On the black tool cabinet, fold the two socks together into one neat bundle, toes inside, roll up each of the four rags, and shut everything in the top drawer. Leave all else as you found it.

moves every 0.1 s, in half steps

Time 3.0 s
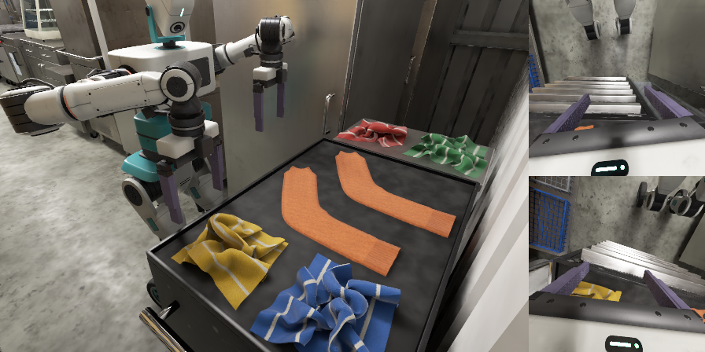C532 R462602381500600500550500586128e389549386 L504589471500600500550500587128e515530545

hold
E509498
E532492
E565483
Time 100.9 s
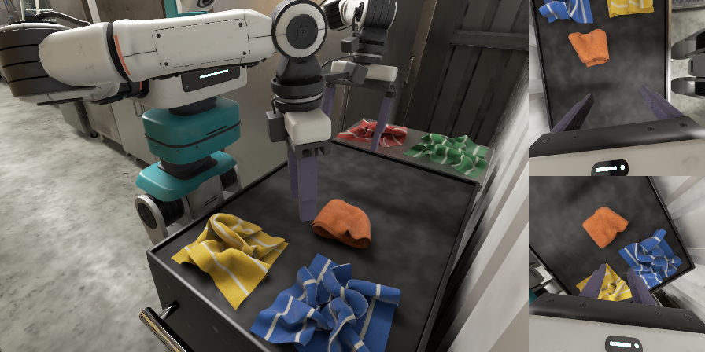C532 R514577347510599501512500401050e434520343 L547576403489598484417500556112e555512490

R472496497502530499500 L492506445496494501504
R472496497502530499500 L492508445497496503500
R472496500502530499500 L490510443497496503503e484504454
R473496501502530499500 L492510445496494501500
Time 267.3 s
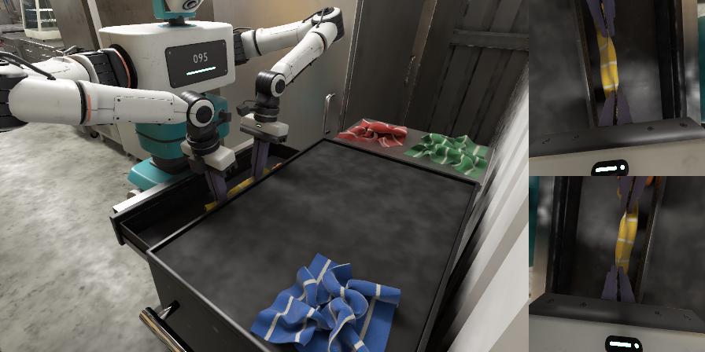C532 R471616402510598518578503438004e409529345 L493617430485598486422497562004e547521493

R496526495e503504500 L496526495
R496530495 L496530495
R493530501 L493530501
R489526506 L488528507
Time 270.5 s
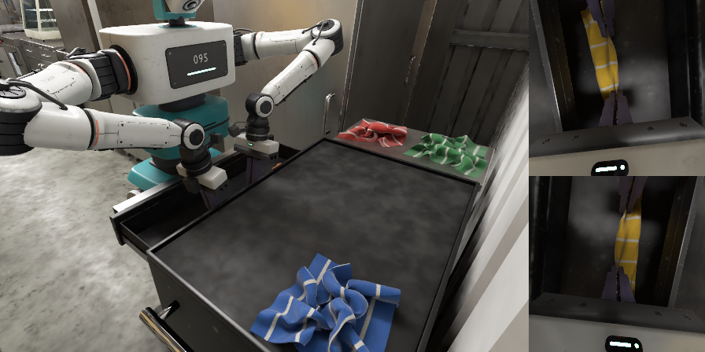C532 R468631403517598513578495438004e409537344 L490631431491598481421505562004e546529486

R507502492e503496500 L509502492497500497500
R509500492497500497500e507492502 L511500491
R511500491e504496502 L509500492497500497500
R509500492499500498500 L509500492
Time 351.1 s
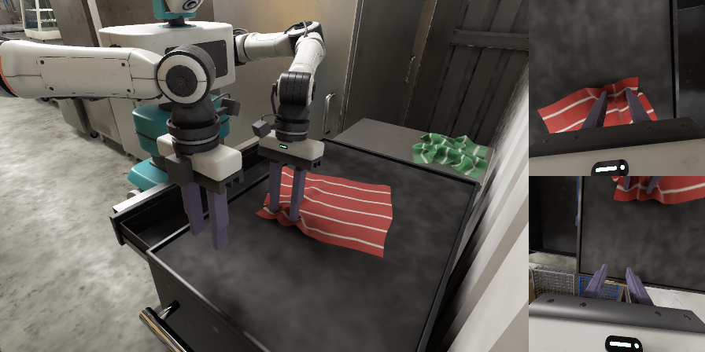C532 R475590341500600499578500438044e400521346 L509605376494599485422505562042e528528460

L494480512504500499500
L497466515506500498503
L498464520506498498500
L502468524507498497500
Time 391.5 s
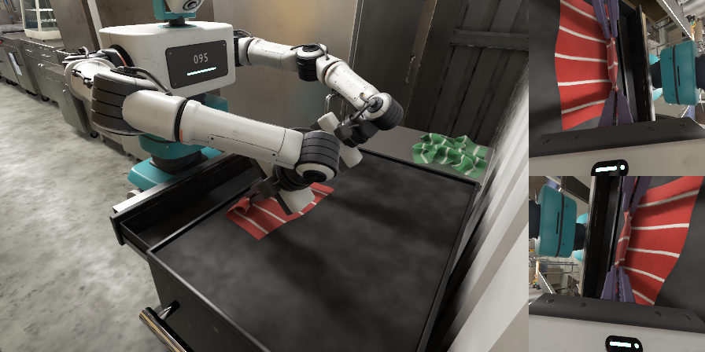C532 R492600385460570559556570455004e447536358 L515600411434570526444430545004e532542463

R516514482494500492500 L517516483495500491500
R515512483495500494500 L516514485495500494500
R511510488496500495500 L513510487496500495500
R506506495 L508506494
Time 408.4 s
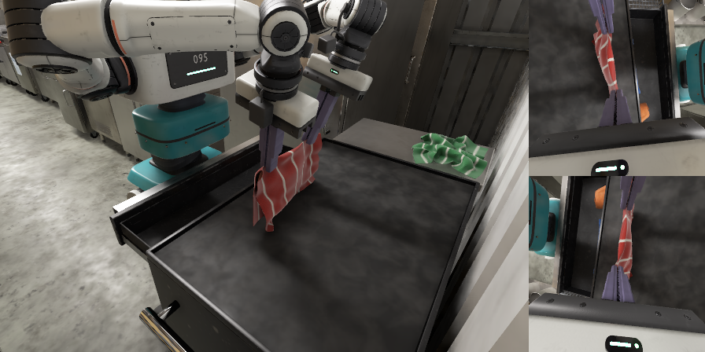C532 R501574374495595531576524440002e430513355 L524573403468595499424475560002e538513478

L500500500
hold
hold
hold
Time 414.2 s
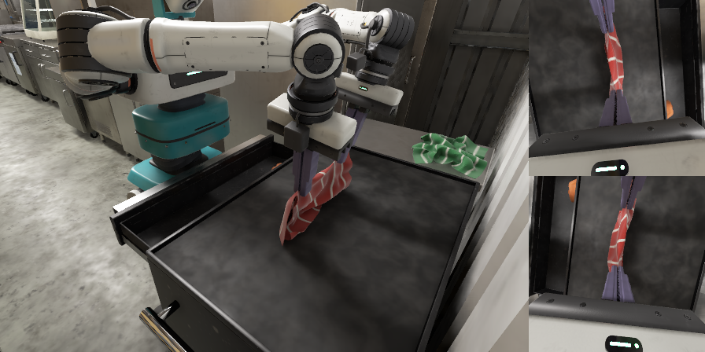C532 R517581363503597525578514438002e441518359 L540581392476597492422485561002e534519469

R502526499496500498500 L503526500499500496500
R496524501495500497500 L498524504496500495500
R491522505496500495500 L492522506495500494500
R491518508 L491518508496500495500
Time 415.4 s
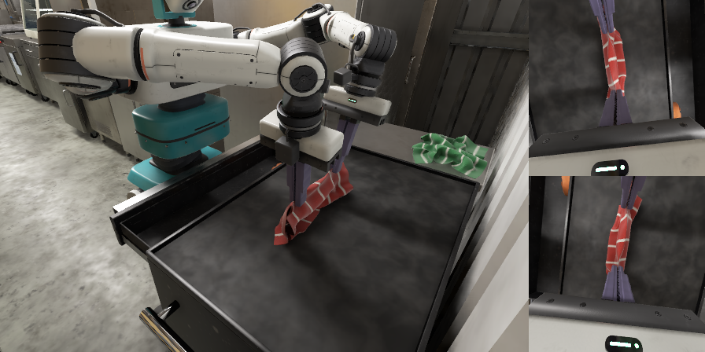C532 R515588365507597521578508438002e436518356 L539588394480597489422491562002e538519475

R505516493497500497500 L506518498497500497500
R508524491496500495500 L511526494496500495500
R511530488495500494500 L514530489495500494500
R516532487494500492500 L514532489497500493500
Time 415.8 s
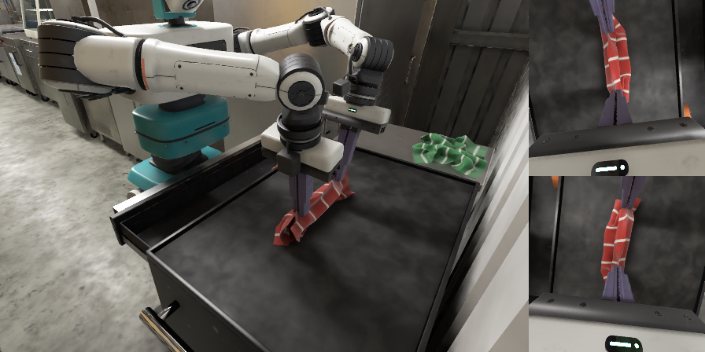C532 R518594363510598519578503438002e436520355 L541593392484598486421496562002e539521475

R516530485492500493500 L517530489495500491500
R517528483493500495500 L519528485494500492500
R522526482495500494500 L525526483495500494500
R525526480495500494500 L526526482496500495500
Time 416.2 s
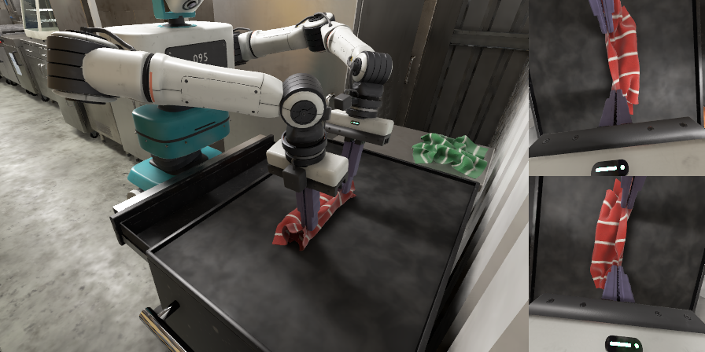C532 R522600359515598515578497438002e437523355 L545600389489598482422502562002e539524474

R524522478495500494510 L525524480495500494506
R520516484496500495507 L520518487
R514510489497500497520 L515510490497500497520
R510506490 L511506491
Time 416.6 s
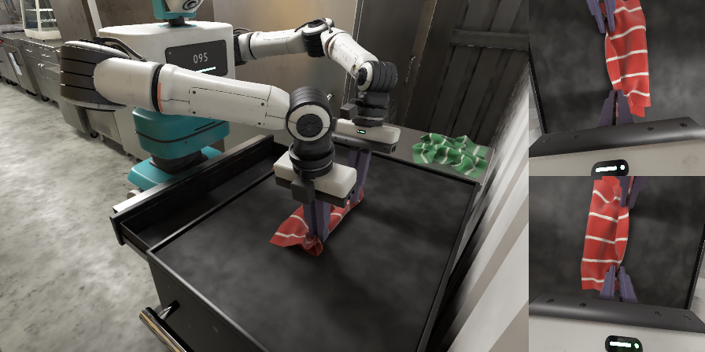C532 R526603356518598512578494438010e440526356 L550603386491598480422506562017e538527472

R508504494499502498525 L508506494500500497528
R505498496497500500500 L505500496
R499490496495500504507 L504488502505500496508
R491470495493500508500 L504468512509498495500
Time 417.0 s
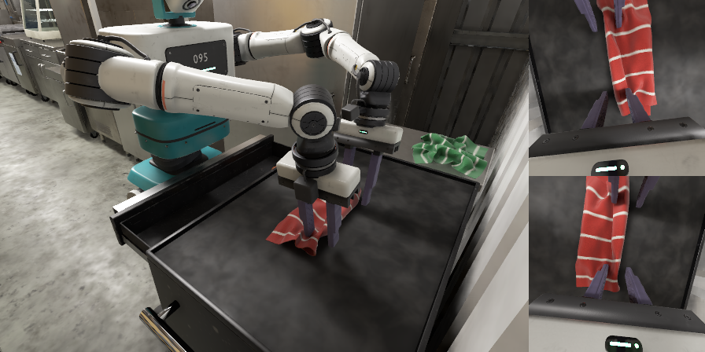C532 R526602355516598510578494438041e441526356 L551601386493598483422506562042e537527470

R481456492492500509504 L505456519511498494504
R477460493492502509500 L500462523511500494500
R473476498493502511500 L494476525512500496500
R465490508493500511500 L484488531512500496500e498472510
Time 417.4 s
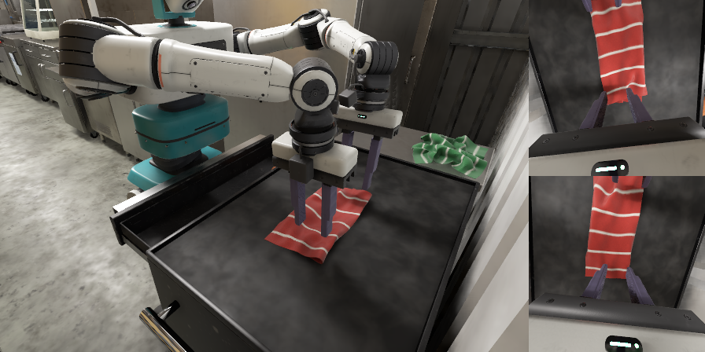C532 R521594354509600504578496438045e441520358 L550594391498600491421504562045e535522470

R454496516495500509500 L472496538510500497500e503468520
R444498527496500508500e467472491 L461496547509500498500
R439496533496500508500 L453498550509500498500
R444498532496500508500 L455498546509500498500
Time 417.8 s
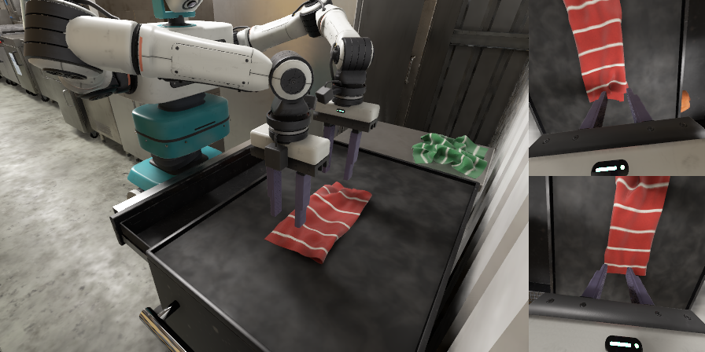C532 R509594360503600500578498438045e433514356 L541594401500600497422502562045e537514476

R454500526498500507500 L462500536507500499500
R476502514 L479500519
R494500505
L500500500
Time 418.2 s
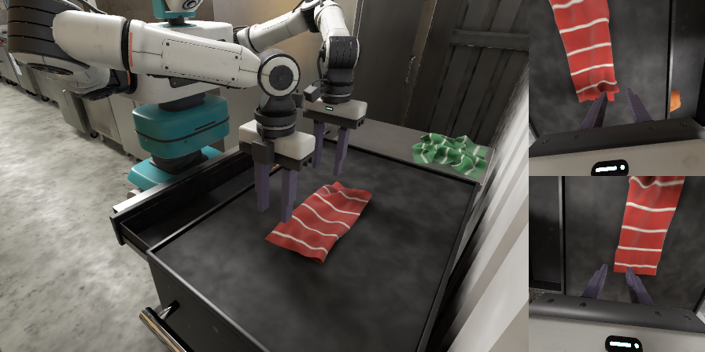C532 R504594363501600499578499438045e430513355 L537594405500600499422501562045e537512479

hold
hold
hold
R499506496 L492510506501500502500
R498510488 L484520513504500505500
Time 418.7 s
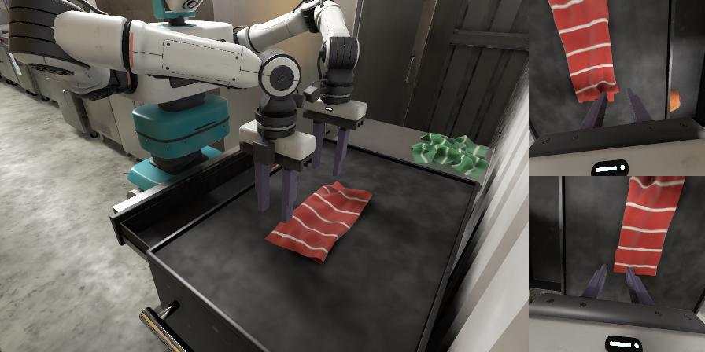C532 R504594362501600500578499438045e430513355 L537594405500600500422500562045e538512479

R497514484 L481528515505500509500
R497516484 L481530515506498511500
R500514490 L486530511505500509500
R501512494 L492528506502500506500
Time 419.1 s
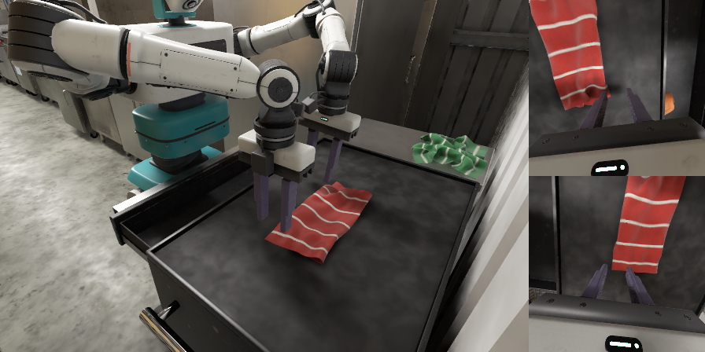C532 R504597359501600500578499438045e430515354 L533601408493600504422492562045e539516479

R500510497 L497526503
R500508500 L498524501
R500506500 L498516501
R500504500 L500512500
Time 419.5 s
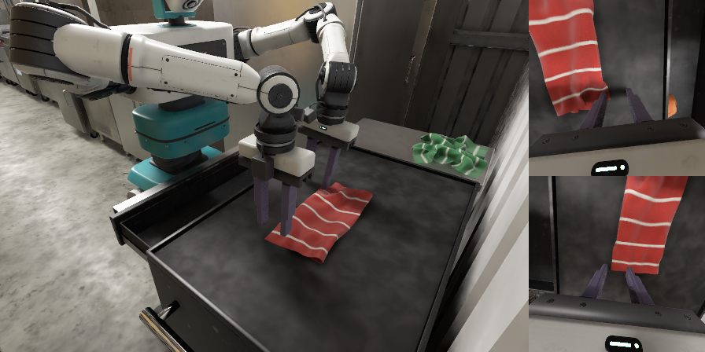C532 R504599359501600500578499438045e430516353 L532606408492600504422491562046e540518478

hold
hold
hold
L491506508
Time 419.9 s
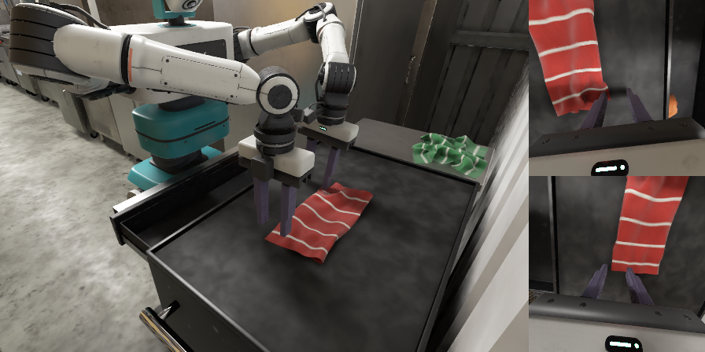C532 R504599359501600500578499438045e430516353 L532606408492600503422492561046e540518478

L483506514
L478506520
L475506523
L475506523
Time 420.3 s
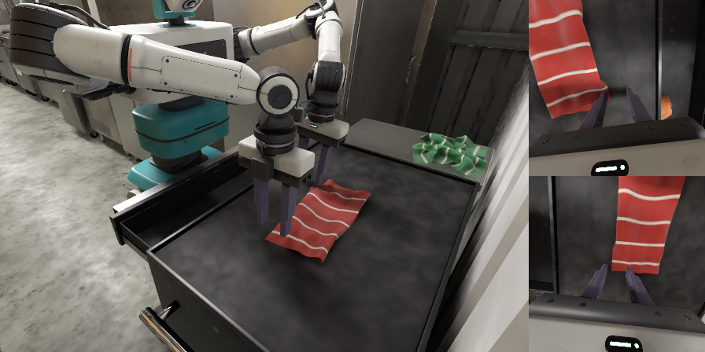C532 R504599359501600500578499438045e430516353 L527606412493600503422492562046e541517481

L479506519
L484504515
L489504512
L492502506503500500500
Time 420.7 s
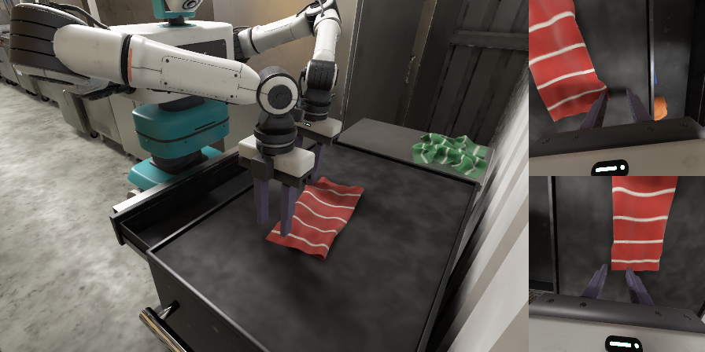C532 R504599359501600500578499438045e430516353 L524606414493600503422492562046e541515483

L495498504502500499500e492488496
L500490500499500496500e492484499
L506482495498500494500
L514482489497500493500
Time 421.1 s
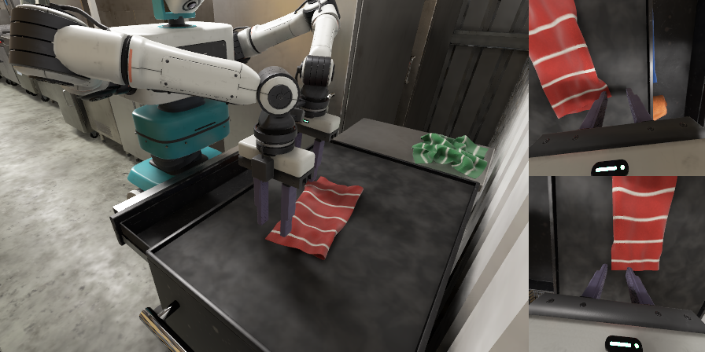C532 R504599359501600500578499438045e430516353 L525603414497600502421496562045e540512483

L519486482495500494500
L519490482496500495500
L516494485497500497500
L508498491
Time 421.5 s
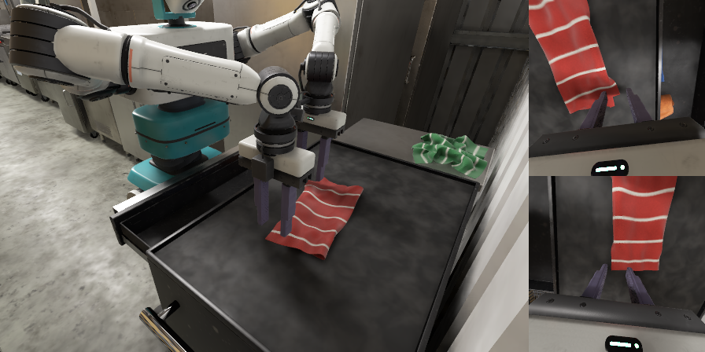C532 R504599359501600500578499438045e430516353 L529601411500600500421500562045e539512482

L503500497499502498500
hold
hold
R500504500 L493500503503498503500
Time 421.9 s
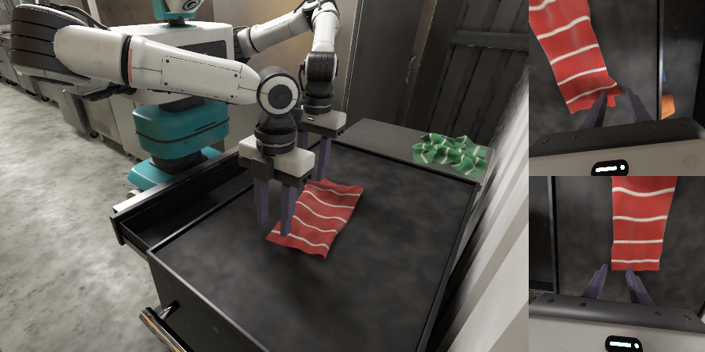C532 R504599359501600500578499438045e430516353 L529601411500600500422500562045e539512482

R500506500 L483500508504498505500
R500510500 L479504512506500508500
R500512500 L476504514508502509500
R500516500 L480508513509500511500
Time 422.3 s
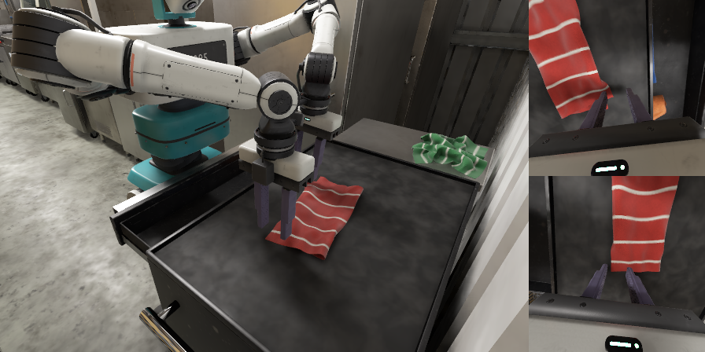C532 R504602359501600500578499438045e430517353 L524602413494600504422492562045e539513481

R500518500 L485510510509500511500
R500520500 L491512505506500508500
R500520500 L496512501504500505500
R500516500 L500512500
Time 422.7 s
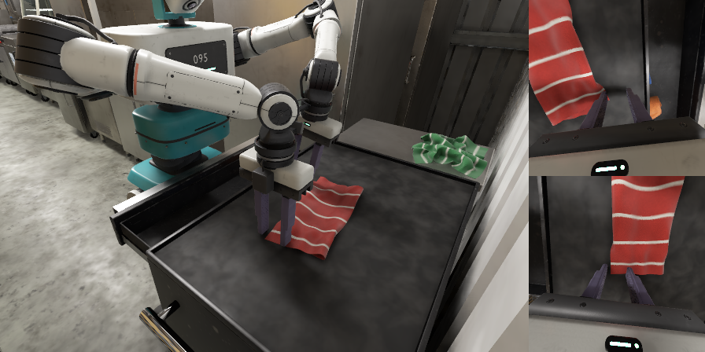C532 R504606359501600500578499438045e431519353 L522605414489599509422486561045e540516480

R500514500 L501512502
L501508502
hold
hold
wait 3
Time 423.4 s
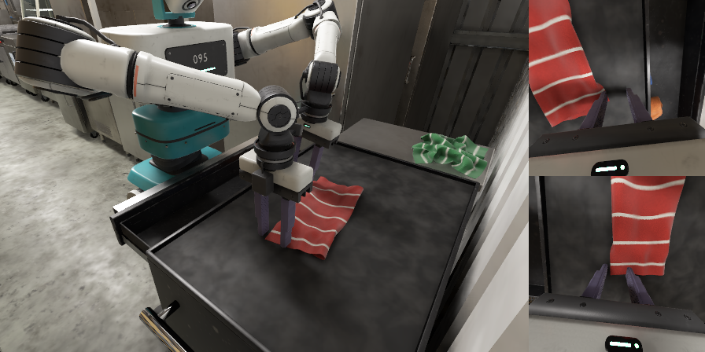C532 R504607359501600499578498438045e431520353 L523605414489599508422486561045e540517479

R498504501 L498506501
R500504500500500503494 L497506503
R502504496 L494504505
R505504493500500500487 L491504508
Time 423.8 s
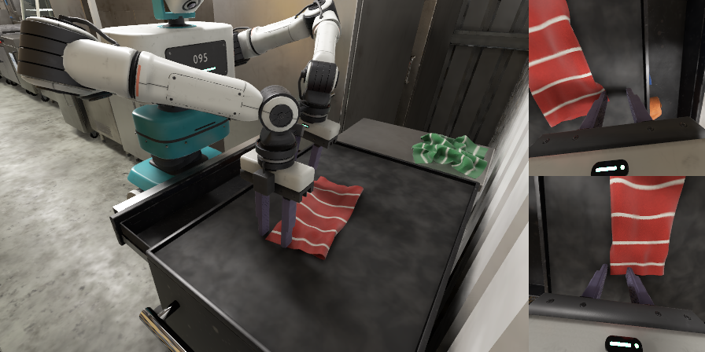C532 R504607359501600499578499438043e431520353 L522605415489599508422486561046e540516480

R505504493 L488504507
R505504496501500502492 L488504507
R506504495 L488504507
R506504495500500500493 L488502507
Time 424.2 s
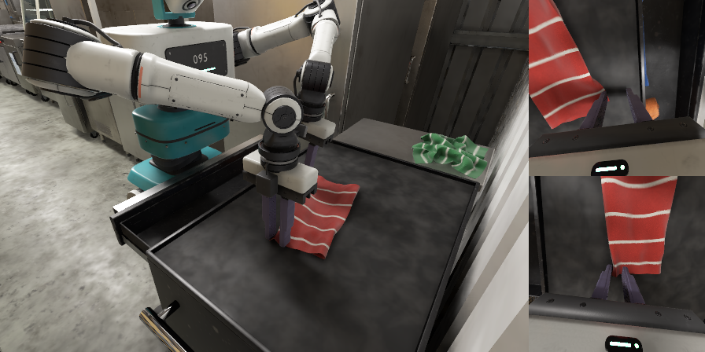C532 R506606358501600499578499438017e432520353 L519605416489599508422487561046e540515480

R505504493 L488504507
R505504493500500500494 L488504507
R506504495 L488504507
R506504495500500503494 L488504507
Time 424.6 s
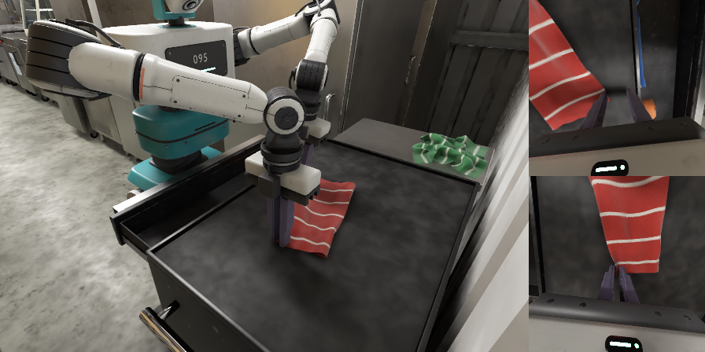C532 R507607357501600499578499438004e433521353 L517605417489599508422487561046e540515481

R505504493500500503494 L488502507
R505506493 L491504508
L495504504
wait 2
R500504497
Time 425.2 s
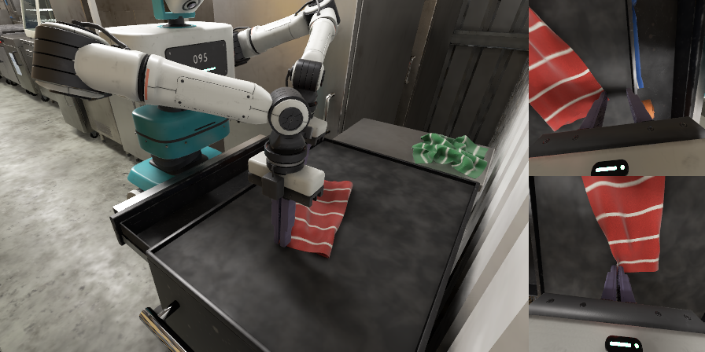C532 R508606356501600500578499438004e435521354 L515605418489599508422486561046e540514481

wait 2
L500498500
L503490497503500500497
L508490491499494496500
L513496487494488492496
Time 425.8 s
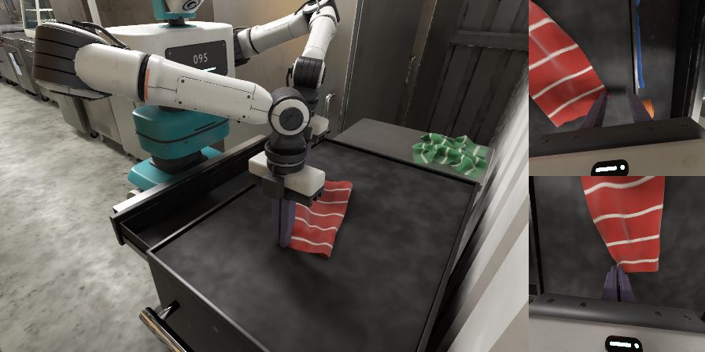C532 R508606356501600500578499438003e435521354 L516604417491599507420488559045e539514481

L516500482491484489500
L519500479492482486495
L516504482493484488500
L510510487495488491500
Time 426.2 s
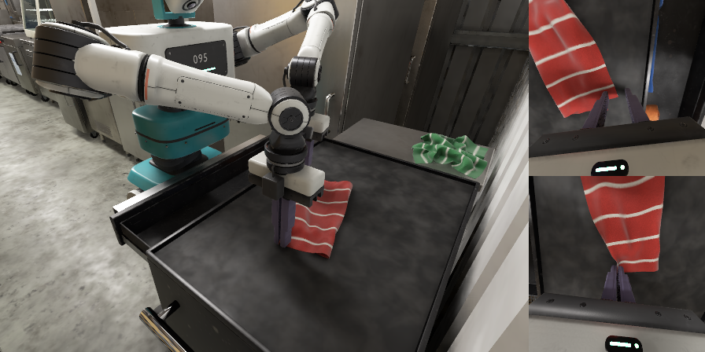C532 R508606356501600499578499438003e435521354 L520605413499600501413499549039e538511481

L507514492
L503516497499498498500
hold
L500506500
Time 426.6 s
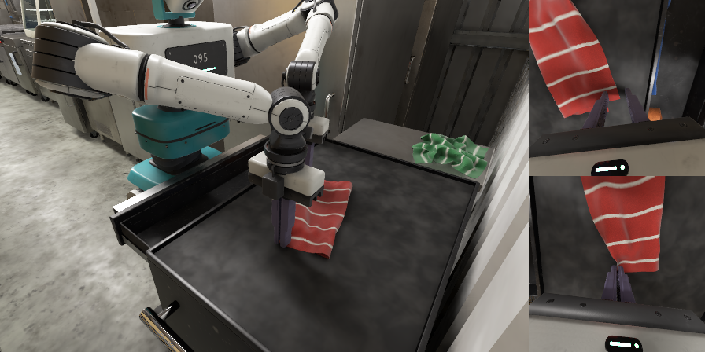C532 R508606356501600499578499438003e435521354 L520606412501600500412501547039e538511480

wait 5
L500504500
L503504500501500502495
L504504499
L506504498501500502489
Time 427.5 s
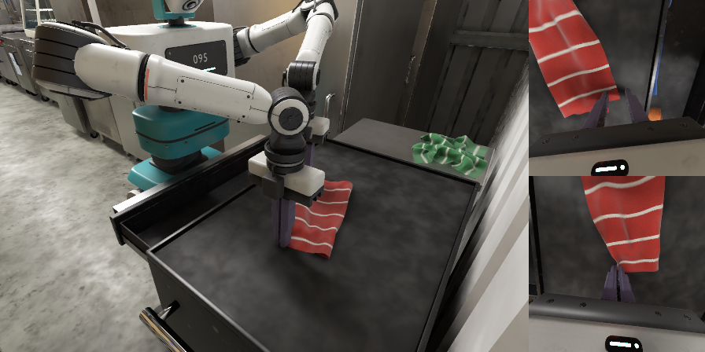C532 R508606356501600499578499438003e435521354 L521606412501600500412501547039e538511480

L506504498
L507504497500502500483
L506504498
L506506498501500502494
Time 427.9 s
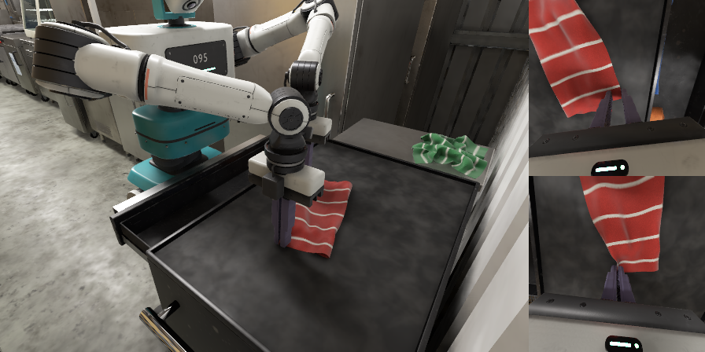C532 R508606356501600499578499438003e435521354 L522606412501600500412501548022e538512480

L507506497
L507506497501500502494
L507506497
L506508498500500500495
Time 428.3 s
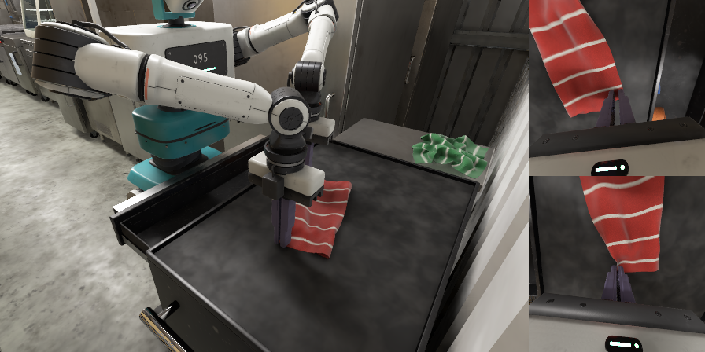C532 R508606356501600499578499438003e435521354 L523606411500600500412500548010e538513479

L506508498500500500495
L504508499
L504506499
R499504498500500500500
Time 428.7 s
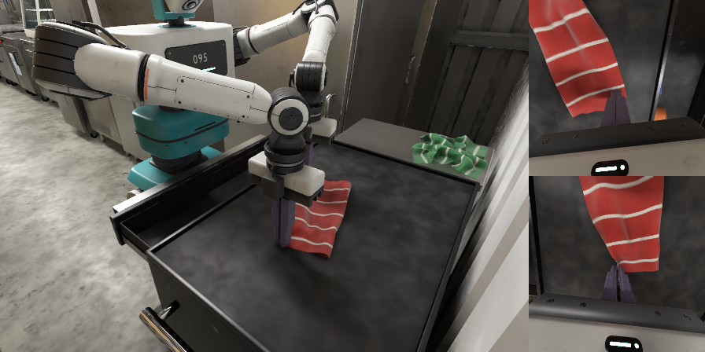C532 R508606356501600499578499438003e435521354 L524606410501600500412501548000e538513479

hold
hold
hold
L500500500
L498496501502500499510
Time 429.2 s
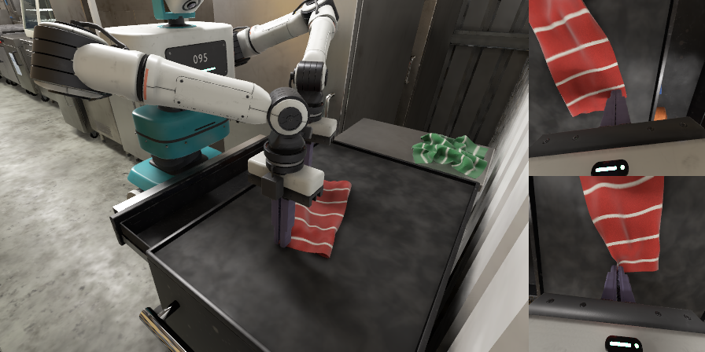C532 R508606356501600499578499438003e434521354 L524606410501600500412501547000e538513479

L497496503
L495496504500498500521
L493498503500496500500
R500504500 L488498502499494498511
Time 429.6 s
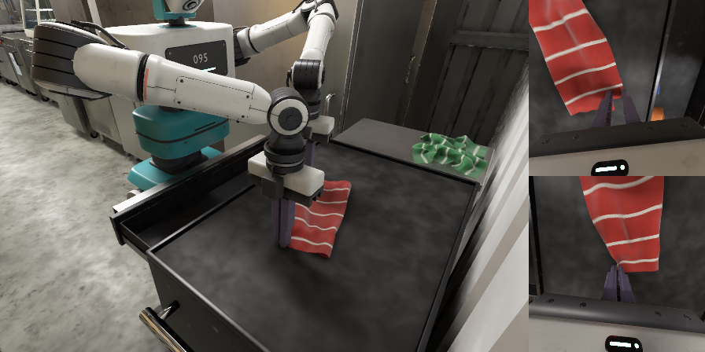C532 R508606356501600499578499438003e434521354 L523605411501600500411501546030e538512480

L486500501499494498500
L488502502499494498506
L493504501499494498500
L497504500
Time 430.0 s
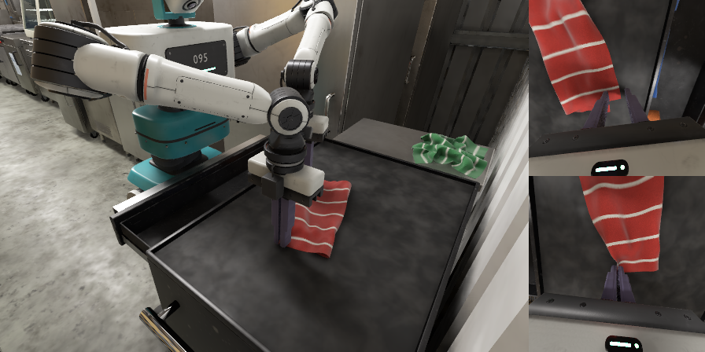C532 R508606356501600499578499438003e434521354 L520606411503600499409503542038e537510479

L500506500
L500508500
L500506500
hold
hold
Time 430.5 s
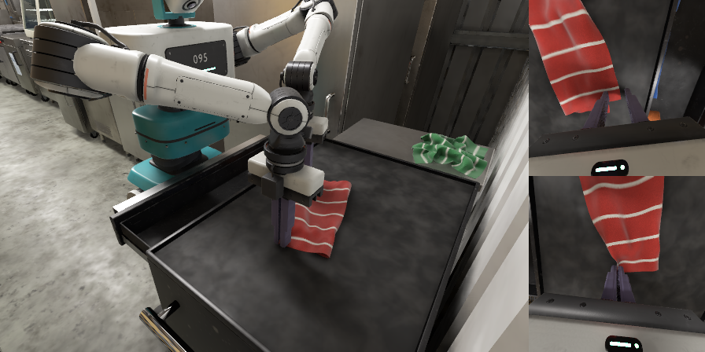C532 R508606356501600499578499438003e434521354 L521607411503600499409503542038e537511479

hold
L500506500
L500508500
hold
L500508500501500502495
L502508499
L504506499501500502489
L506506498
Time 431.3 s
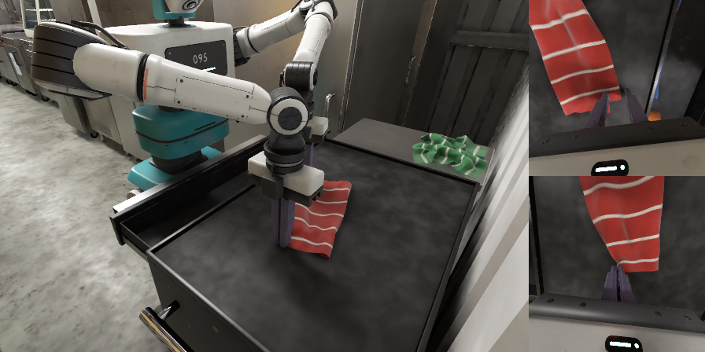C532 R508606356501600499578499438003e434521354 L521606411504600499409504541028e537511479

L506508498501500502493
L506508498
L506508498500500500494
L509506498
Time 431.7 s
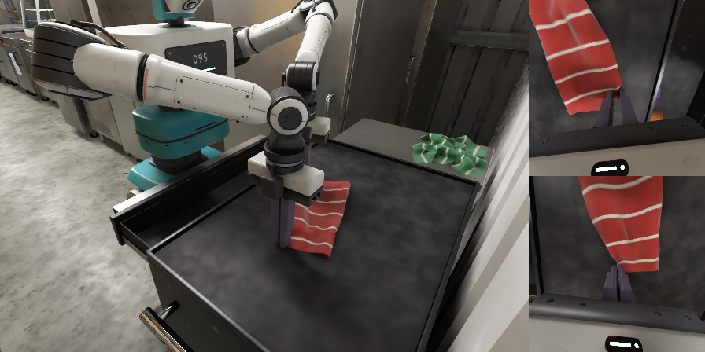C532 R508606356501600499578499438003e434521354 L522606410504600499409504541015e537511479

L507506499502500499495
L507508497500500497500
L506508498499500498495
L507506499499500498495
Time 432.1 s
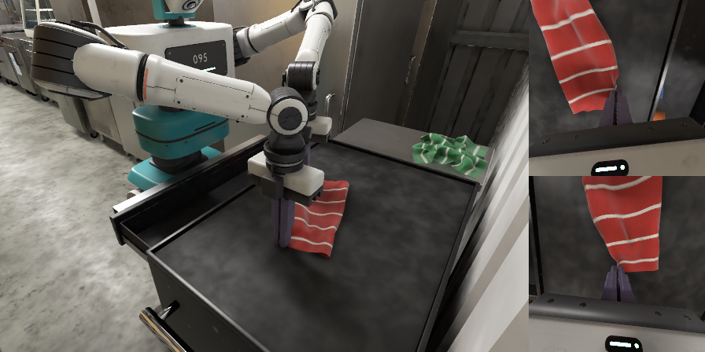C532 R508606356501600499578499438003e434521354 L523606410505600498409506541003e537511479

L506508501
L506508501502500499500
hold
hold
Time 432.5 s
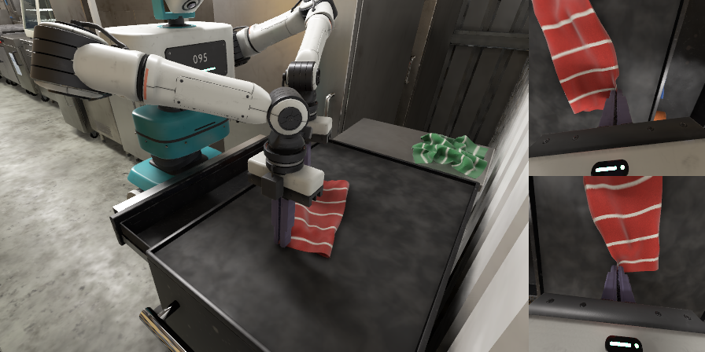C532 R508606356501600499578499438003e434521354 L524606410506600497409507541003e537511479

hold
L503508500
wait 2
R497486503497496497500 L507490499499502498500
R495466504494494492500 L513470497498506494500
R497446503490494485500 L519448492492510491500
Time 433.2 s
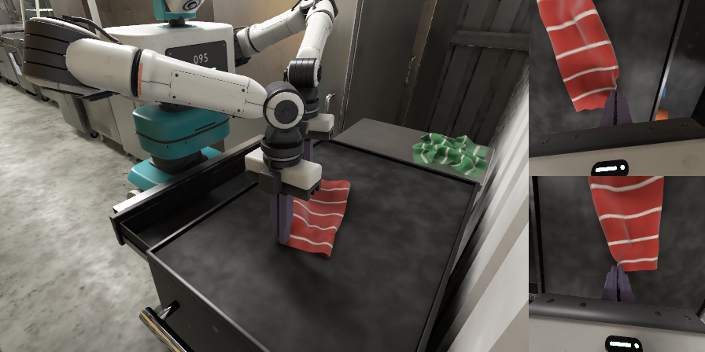C532 R507603356504600497580495440003e431519353 L526603409508600496410509543003e537509480

R498436504488496479500 L525436490489512486500
R501436502488498476500 L534436485485514481500
R503438500490500478500 L541440480483514483500
R504440499490500478500e454468501 L542442476483514483500
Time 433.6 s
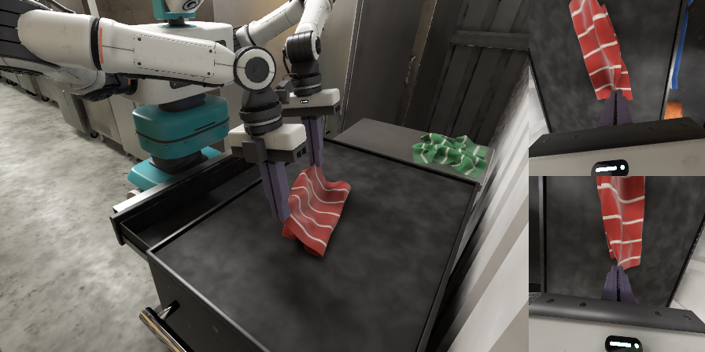C532 R507589357521597488578476443003e420512352 L533590406519597485417524550003e536502487

R506442498488500479500e458472503 L544440475485514481500
R509444495489502480500e468480502 L544442475486510483500
R517444492489502483500 L546444474486506483500
R524444486487502484500 L546444474486506483500
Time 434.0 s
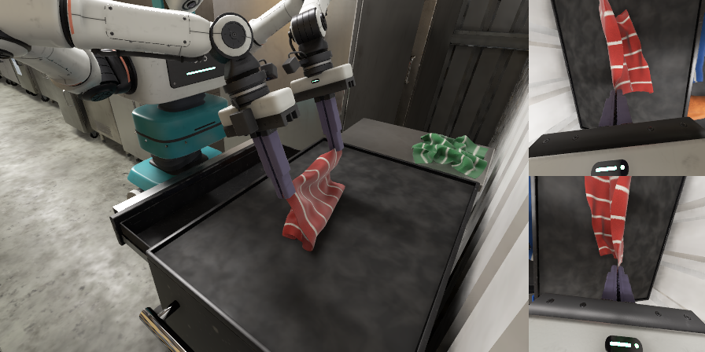C532 R510576356536591480573459445003e413506352 L543577401530591472426541553003e535497491

R532446482489502483500 L546444474486506486500
R538446477489502483500 L546446474486506486500e494486512
R541448475489502486500 L544448472487506484500
R538456477490502488500 L537458476490504488500
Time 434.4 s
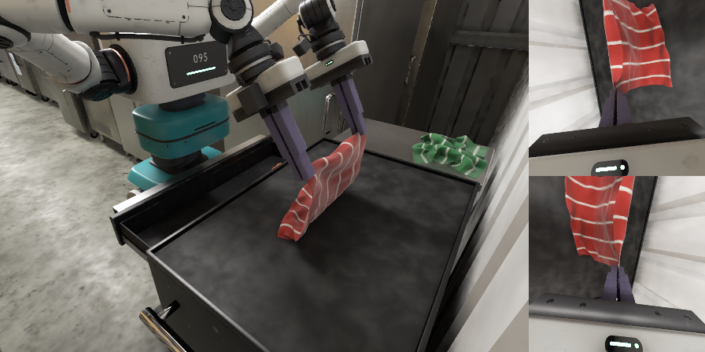C532 R516566352545585473567448447003e413504354 L551566396538585463432552552003e534495494

R529470482494500489500 L526468482492502491500
R517484489 L515482490
R505494496497500497500
L500502500499500498500
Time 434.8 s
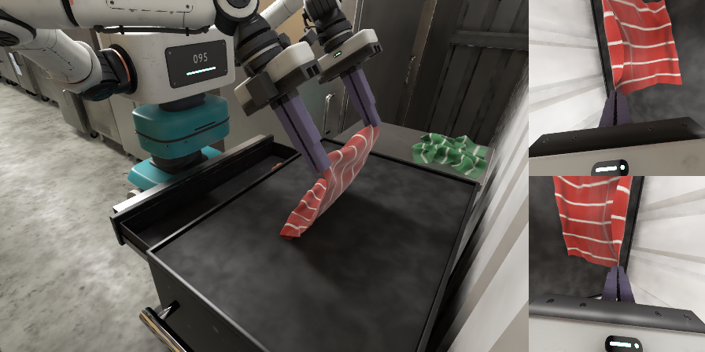C532 R522560348550581469563442449003e414503354 L556560392542581459436558551003e534494494

L500502500
hold
hold
hold
